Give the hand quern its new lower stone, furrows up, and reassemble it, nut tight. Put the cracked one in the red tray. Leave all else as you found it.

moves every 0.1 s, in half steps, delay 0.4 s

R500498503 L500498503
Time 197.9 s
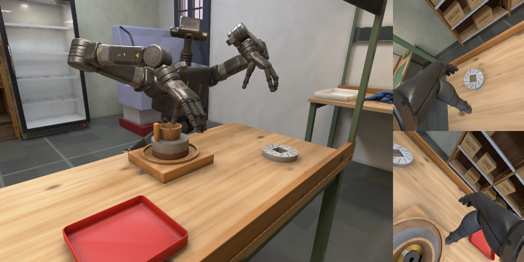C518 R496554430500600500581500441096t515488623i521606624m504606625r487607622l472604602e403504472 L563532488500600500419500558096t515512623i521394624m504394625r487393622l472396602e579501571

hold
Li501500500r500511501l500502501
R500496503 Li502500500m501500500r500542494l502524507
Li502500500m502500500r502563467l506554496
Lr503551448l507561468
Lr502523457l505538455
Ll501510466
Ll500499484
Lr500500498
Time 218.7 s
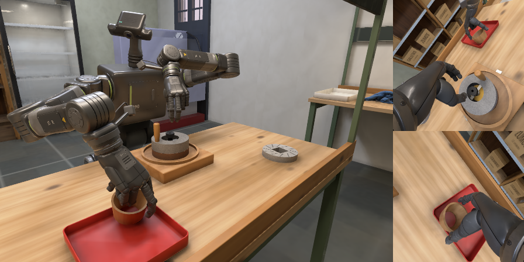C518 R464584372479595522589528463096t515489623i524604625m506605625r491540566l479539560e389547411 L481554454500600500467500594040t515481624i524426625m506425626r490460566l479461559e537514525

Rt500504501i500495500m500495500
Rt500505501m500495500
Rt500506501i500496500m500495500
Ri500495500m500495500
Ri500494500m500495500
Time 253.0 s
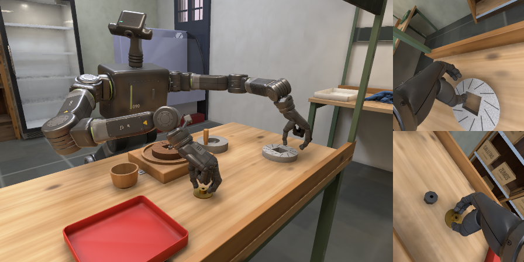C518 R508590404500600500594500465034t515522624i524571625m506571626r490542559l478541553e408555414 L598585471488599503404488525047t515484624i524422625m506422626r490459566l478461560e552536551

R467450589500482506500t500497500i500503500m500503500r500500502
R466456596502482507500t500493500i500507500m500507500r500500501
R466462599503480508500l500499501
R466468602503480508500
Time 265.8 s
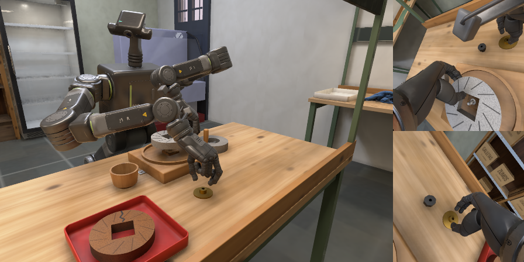C518 R508587405500600500594500465033t515522624i523571625m506571625r490540566l478539560e408554414 L491577455483599501401483502030t515476624i524431625m507431625r490457555l478458551e525510514

hold
hold
L500492503499500504500
hold
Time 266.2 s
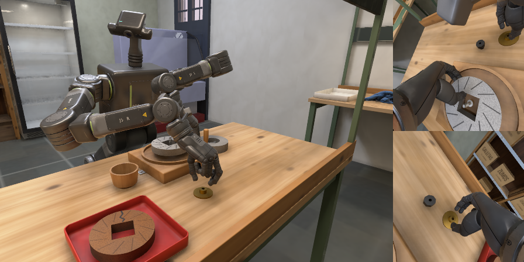C518 R508587405500600500594500465033t515522624i523571625m506571625r490540566l478539560e408554414 L491579455483599501401483502030t515476624i524431625m507431625r490457555l478458551e525511513

R500498500
hold
L500494503
hold
hold
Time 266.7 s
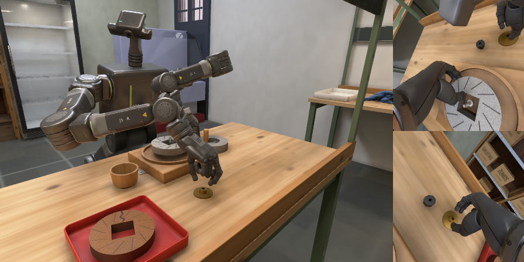C518 R508587404500600500594500465033t515522624i523571625m506571625r490540566l478539560e408554414 L491579455482598500402482502030t515476624i524431625m507431625r490457555l478458551e526511513

hold
L503494503499498501500
L503498503
R500498503 L502502504
L500504503
L500502503
L500502503
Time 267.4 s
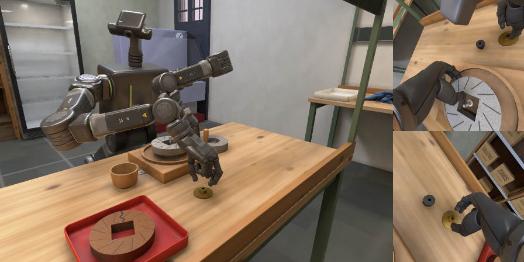C518 R508587404500600500594500465033t515522624i523571625m506571625r490540566l478539560e408554414 L492580455483599500401483501030t515476624i524431625m507431625r490457555l478458551e526511513

L500504503
L500504503
L500502503500500500500t502462484i498518494m499518493
L499500504500500497500
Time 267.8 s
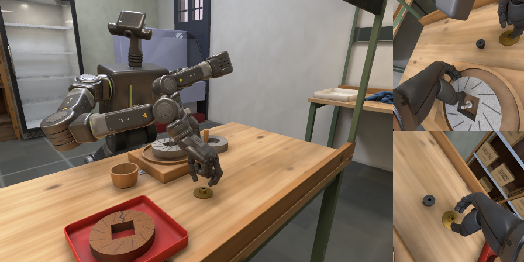C518 R508587404500600500594500465033t515522624i523571625m506571625r490540566l478539560e408554414 L492581455483599500401483501030t515476624i524431625m507431625r490457555l478458551e526512513

hold
hold
hold
R500506503 L500498503500500500500t501471490i499514496m499514495
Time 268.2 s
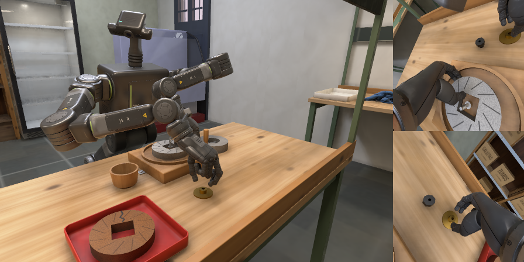C518 R508587404500600500594500465033t515522624i523571625m506571625r490540566l478539560e408554414 L492583455484599500401484501030t515476624i524431625m506431625r490457555l478458551e525513512

R499516501 Lt500490498i500505499m500505499
R499524501 Lt500501500i500499500m500499500
R499524501t500503500i500498500m500497500 Lt500501500i499499500
R500520503t500505500i500496500m500495500 Lt500501500i499498500m500498500
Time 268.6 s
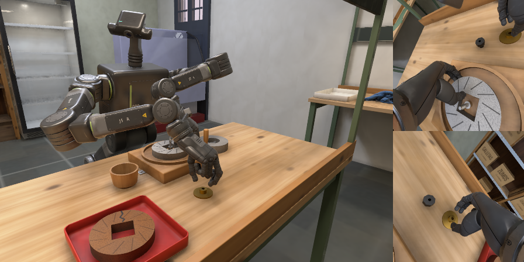C518 R508587404500600500594500465033t515522624i523571625m506571625r490540566l478539560e408554414 L491584455485599500401485501030t515476624i524431625m506431625r490457555l478458551e525513512

R500516503i500496500 L500494503t500501500i500498500m500498500
R499508501t500504500i500496500m500495500 L500482503t500505499i500494500m500494500r500501502l500501501
Rt500504500i500496500m500495500 L500464503t500508499i500492500m500493499r500503503
Rt500504500i500496500m500495500 L502446504t500506500i500495500m500496500r500500505l501502505e496468510
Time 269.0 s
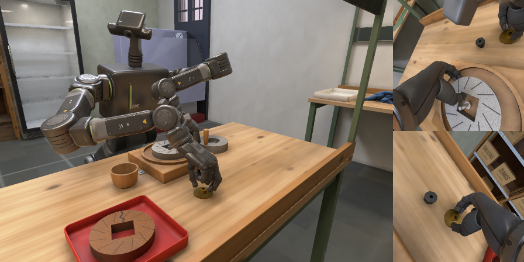C518 R508593404500600500594500465029t515525624i523569625m506569625r490540566l478539560e408556414 L491584455485599500401485501035t515479625i524429625m506429626r490457555l478458551e525513512

Rt500504500i500496500m500495500 L505436507500502500500t500502500i500499500m500499500r500501504l501501503
Rt500504500i500496500m500500499 L515438514500506500500t500499500r500500507l501501506
Rt499500500i500495500m500501500 L525442523500510503500t500498500i500501500r500501505
Ri500497500 L543452536500516503500r500500504l500501504
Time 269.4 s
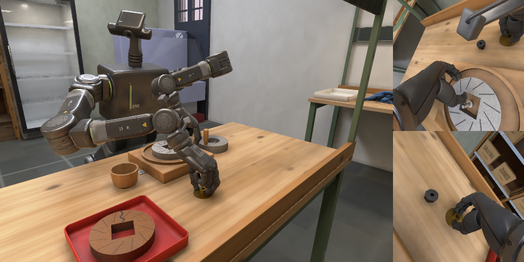C518 R508594404500600500594500465019t515529624i523564625m506563625r490540566l478539560e407557414 L492577456485599500401485501049t515486624i524421625m506422625r490459558l478459553e525510513

Rt500506498i500498499m500496499r500500499l501500499 L559462549502522504500
Rt502511497i499497498m500493498r500500497l501500497 L575476561503528506500e566500594
R500496503t502509498i499499499m500495499 L585488567502532507500e568508609
R500488503t502509498i499497499r500500497l501500497 L588504570502534507500e566524615
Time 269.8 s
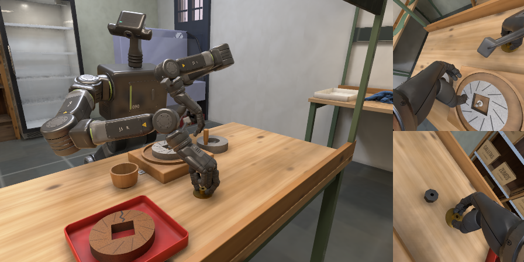C518 R508594404500600500594500465017t515530625i524560626m507563626r490540566l478539560e407557414 L497566460484599501402484508047t515484624i524422625m506423625r490460565l479461558e530504522

R499476504t501509498m499495498r500500497l501500498 L584518569503532506500e557534612
R498460509500498500500i500496499r500500497l500500498 L575530561503528506500e544540597
R492452517r500500497l500500498 L562540551502524504500e533542582
R483442530500496500500t500510497i499495498r500500497l500500498 L550548540502520504500e524542566
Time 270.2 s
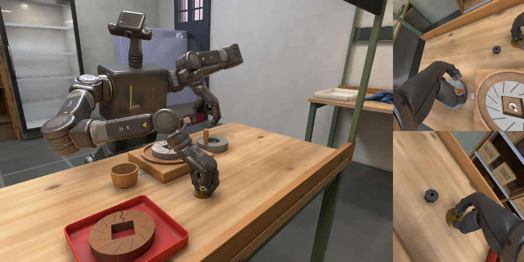C518 R508594404500600500594500465015t516532624i523561625m507562626r490540563l479539557e407557414 L513563473480598506407479529047t515484624i524422625m506423625r490460566l478461559e544506543

R472436548500494500500t500511497m500494498l500501498 L537552531500514503500
R460436564500490500500t500512496i499495498m500493497r500501498l500501498 L522552520501510501500
R454440577500488500500l500501498 L509546511
R450446584500488500500r499501498 L503526503
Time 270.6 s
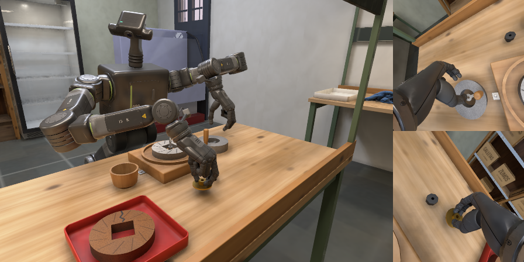C518 R506583409500600500594500467014t516532624i523560625m506562626r491540559l479540554e407553413 L528573484477597512415474546047t515484624i524422625m506423625r490460566l478461559e551514561

R449450591501486501500
R446454594501486501500 L499498501
R446460597501486501500i499495499r500502499l500501499e486480495
R445468599500486500500e490480496
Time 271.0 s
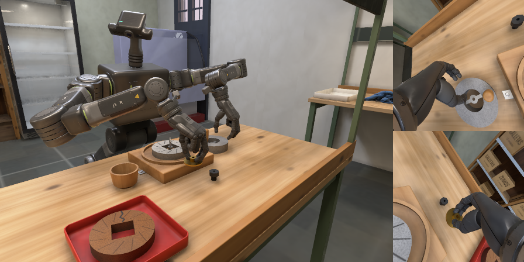C518 R498573422500600499596500474014t515532624i524560625m506562625r490541557l479541552e401550412 L530581486477596514417474549047t515484624i524422625m506423625r490460566l478461559e553520565

R446476594500486500500
R454490580501488501500
R463502564501490501500 L500498500
R480514539501494501500
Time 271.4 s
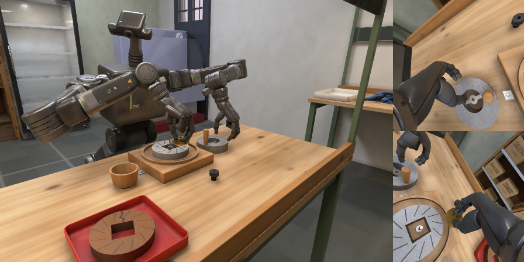C518 R487565442500600499599500483014t515532624i523560625m506562625r490542556l478542551e398546411 L530581487478597513417474549047t515484624i524422625m506423625r490460566l478461559e553520565

R491520519
R496514507 L499498501
R497506503
hold
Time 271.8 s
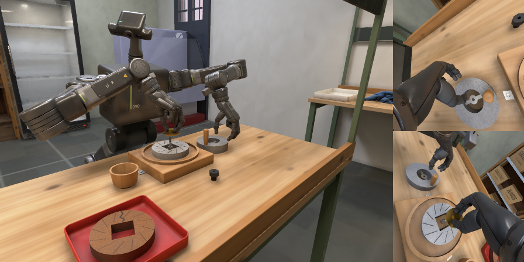C518 R479565455500600499600500490014t515532624i523560625m506562625r490543556l478542551e398546411 L531581486478597513417474549047t515484624i524422625m506423625r490460566l478461559e553520565

hold
hold
hold
hold
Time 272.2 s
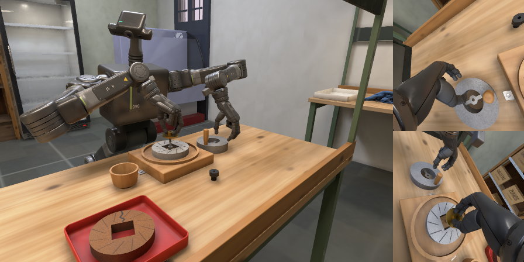C518 R479568456500600500600500490014t515532624i523560625m506562625r490543556l478542551e398547411 L531581486478597513417474549047t515484624i524422625m506423625r490460566l478461559e553520565

R497496500
hold
hold
R499498501
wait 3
R497500500
R497502500
R497506503
R497508503
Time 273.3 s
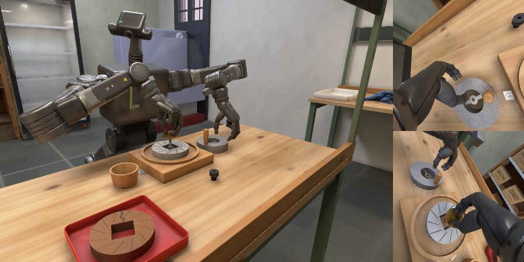C518 R479568455500600500600500490014t515532624i523560625m506562625r490543556l478542551e397547411 L531581486478597513417474549047t515484624i524422625m506423625r490460566l478461559e553520565

R499508501
R499508501
R499508501
R499508501
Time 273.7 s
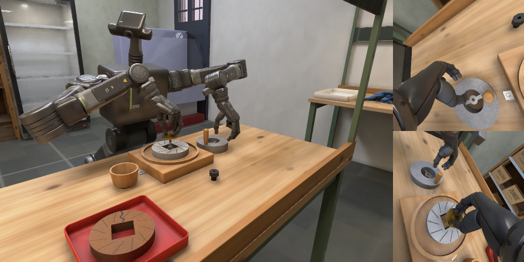C518 R479569456500600500600500490014t515532624i523560625m506562625r490543556l478542551e397548411 L531581486478597513417474549047t515484624i524422625m506423625r490460566l478461559e553520565

R499508501
R499508501
R499508501
R499508501
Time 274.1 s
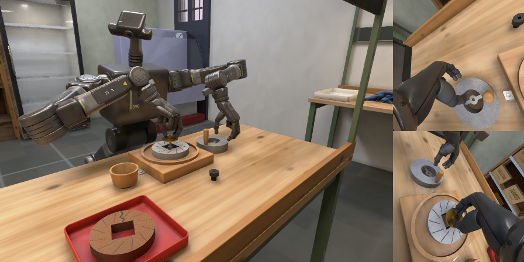C518 R479571455500600500600500490014t515532624i523560625m506562625r490543556l478542551e396549411 L531581486478597513417474549047t515484624i524422625m506423625r490460566l478461559e553520565

R499508501
R499508501
R499508501
R499508501
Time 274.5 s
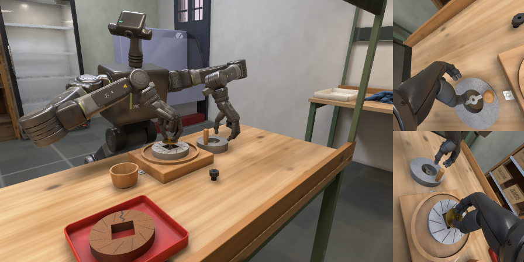C518 R479574455500600500600500490014t515532624i523560625m506562625r490543556l478542551e395551412 L531581486478597513417474549047t515484624i524422625m506423625r490460566l478461559e553520565

R499510501
R499510501
R499508501
R499504501
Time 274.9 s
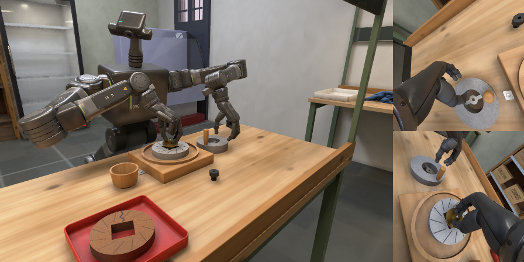C518 R479576456500600500600500490014t515532624i523560625m506562625r490543556l478542551e395552412 L531581486478597513417474549047t515484624i524422625m506423625r490460566l478461559e553520565

hold
hold
Rt500506498i500497499m500496498 L499514501500502500500
Rt500501500i500501500m500500501 L499528499500504500500
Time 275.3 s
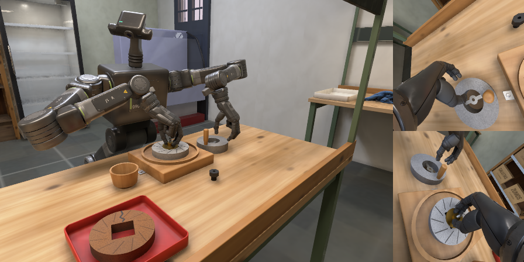C518 R479578456500600500600500490014t515532624i523560625m506561625r490543556l478542551e394553412 L531581486478597513417474549047t515484624i524422625m506423625r490460566l478461559e553520565

R500498500t500499500m500501500 L499538499500504500500
Rt500499500i500502500m500502500 L500538500t500498500i500502500m500503500e503514497
Rt500498500i500502500m500503500 L499538501t500496500i500505500m500505500e503514497
R499496501t500498500i500503500m500503500 L499528501t500496500m500505500e503512500
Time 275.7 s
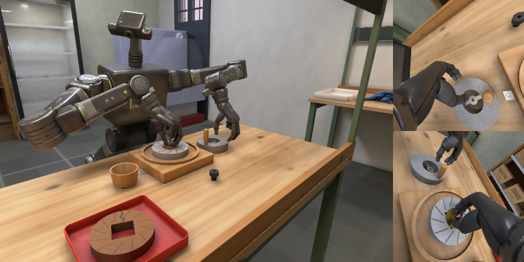C518 R479578456500600500600500490015t515531624i524560625m506562625r490543556l478542551e394553412 L530584486478596514417474550047t515484624i524422625m506423625r490460566l478461559e553522565

R499484501t500493500i500508500m500507500r500500503l500499503 L497514503t500496500i500505500m500505500e501508499
R497470500t500494500r500499504 L497504503t500497500i500505500m500505500e501504501
R493458496t500496500r500498507l501498506 Lt500497500i500505500m500502500
R487454488501502499500l500499503 Lt500497500i500499500m500500499
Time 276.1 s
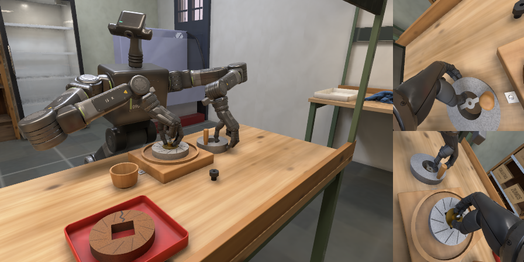C518 R479578455500600500600500490020t515529624i524563625m506565626r490543556l478542551e394553412 L531592486478597514418474551039t515481624i524426625m506427625r490460566l478461559e553525564

R473456470500506500500r500500503l500500503 Lt499500500i500499500m500499500
R460464452500508500500t500498500i500503500m500502500r500500502l500500502 Lt501487497i499508498m500508497r500500499l501500499
R446474437500510500500t500492500i500508500m500508500r500500502e414478505 Lt502473492i498516496m500515495r500500497l501500497
R437486426500512500500t500487500i500513500m500513500 Lt504463486i498521494m499521492
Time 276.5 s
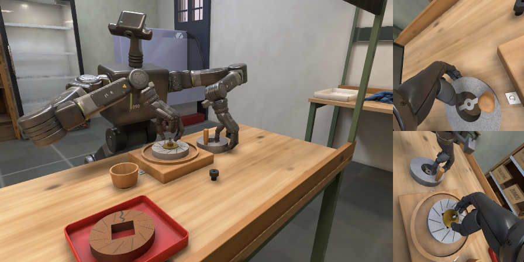C518 R477570453500600500599500489032t515523624i524570625m506570625r490541563l478540556e394549411 L531593486478597514418474551034t515478624i524429626m506429625r490460566l478461559e554525564

R433496419500514500500t500483500i500516500m500516500r500500502l501500501 Lm499519493r500500497l501500497
R430506417500514500500t500482500i500517500m500517500 Lt504464485i498520494m499520492r500500497l501499497
R433516419500514500500t500482500i500515501m500517500
R436524422499514501500t500483499i500513500m500517500l500499501 L499496501i497520494r500500497l500500498
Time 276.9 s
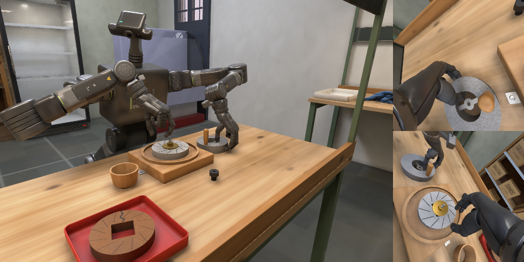C518 R468565442500600500599500483046t515516624i524578625m506578626r490541565l478540558e378545412 L531593486478597514418474551030t515476624i524431625m506430625r490460563l479461557e553525564

R446534434499512501500 L500490500502502504500l500500498
R460540449500508500500i500506499 L499482499502502507500r499499497
R473542470500506500500i500504499 L497470497503500506500
R484538485 L494454495503500506500l500499499
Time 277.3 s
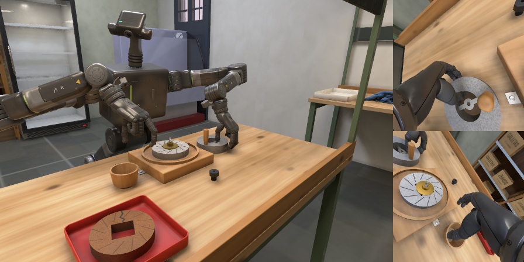C518 R452569423500600500596500472095t515491624i524600626m506602626r490541566l479539559e356543420 L530593486478597514418474551029t515475624i524431625m506430625r491460560l479460554e553525564

R491522495 L482438484502502504500
L469422472500506503500r500499499l500499499
R499500501 L451416455501508501500e482456443
L438420443503510503500e476452429
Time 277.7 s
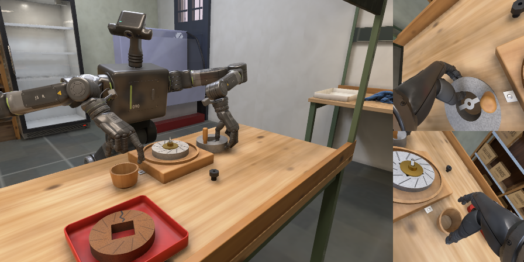C518 R447578416500600500595500469096t515489623i524605625m506605626r490541566l479539560e347541425 L529587485475596515419471551030t515475624i524431625m506430625r490459558l479460552e553523563

L429426435503510503500r500499499l500499499e468456416
L426434432502510504500e464462418
L423442430500512503500e455468416
L421448430500514503500e450472413
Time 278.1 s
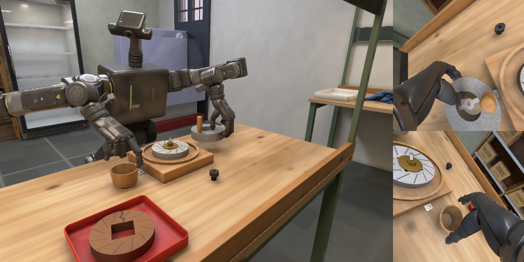C518 R447579416500600500595500468096t515489623i524605625m506605626r490541566l479539560e346541425 L521574477477596516422472555030t515475624i524431625m506430625r490458557l478459551e550515553

L419458428502514504500e445482412
L422468428502512504500e443488417
L431484436500510503500e447498427
L446500453500508503500e458504445
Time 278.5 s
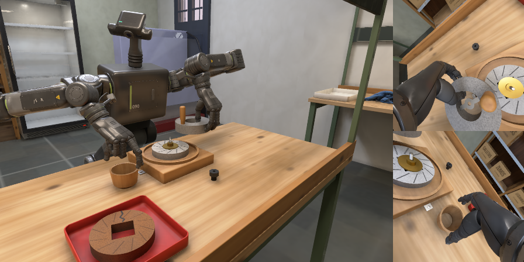C518 R447579416500600500595500468096t515489623i524605625m506605626r490541566l479539560e346541425 L505563462479596519427472562030t515475624i524431625m506430625r490457556l478458551e541508535

L466518472500506503500e474510463
L484532485e486520474
L496536496e496524483
L499532501e502522491
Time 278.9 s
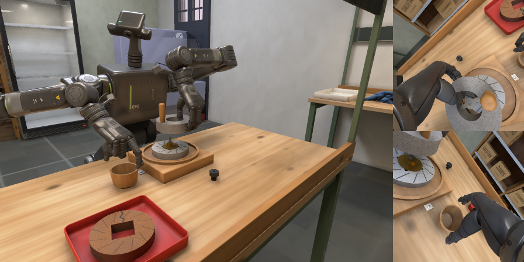C518 R447579416500600500595500468096t515489623i524605625m506605626r490541566l479539560e346542425 L490560448480596520432471567030t516475624i524431625m506430625r490457556l478458551e530507520

L500514503e503512497
Lt502464485e500506497
L500490503
hold
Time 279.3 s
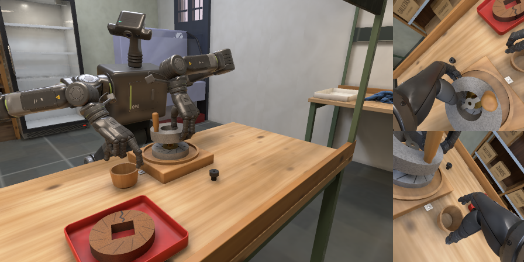C518 R447579416500600500595500468096t515489623i524605625m506605626r490541566l479539560e347542425 L488568446480596520433472568030t516475624i524431625m506430625r490457556l478458551e529511517

hold
L501492501504500504500
R500496503
R502496504 L500492503
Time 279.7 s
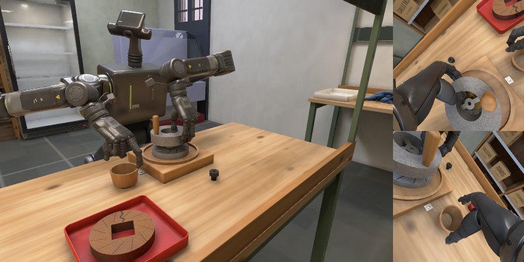C518 R447579416500600500595500468096t515489623i524605625m506605626r490541566l479539560e346541425 L487570446480596520433472568030t515475624i524431625m506430625r490457556l478458551e529511517

hold
hold
hold
L502492504502500504500
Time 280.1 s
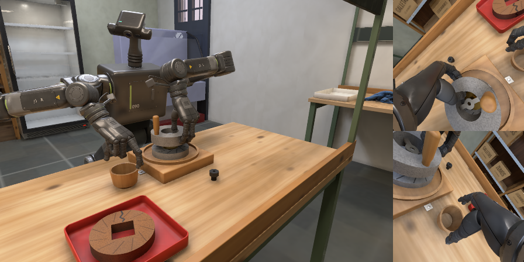C518 R447579416500600500595500468096t515489623i524605625m506606626r490541566l479539560e347541425 L488570446479596521433471568030t515475624i524431625m506430625r490457556l478458551e529511517

L502492504499500504500
L502496504
L502500504
L502502504
L500502503
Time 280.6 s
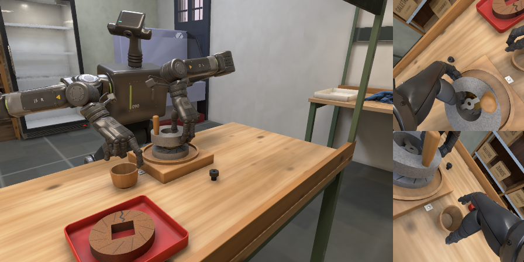C518 R447579416500600500595500468096t515489623i524605625m506606626r490541566l479539560e347541425 L488570446479596521433470568030t515475624i524431625m506430625r490457556l478458551e530512517

L500502503
L500502503
L500502503
L500502503e497498497
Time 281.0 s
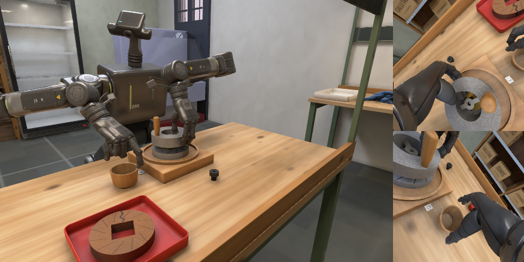C518 R447579416500600500595500468096t515489623i524605625m506606626r490541566l479539560e347541425 L488571446479596520433471568030t515475624i524431625m506430625r490457556l478458551e530513517

L500502503
R500496503 L500500503
L500500503
L500502503500500500500
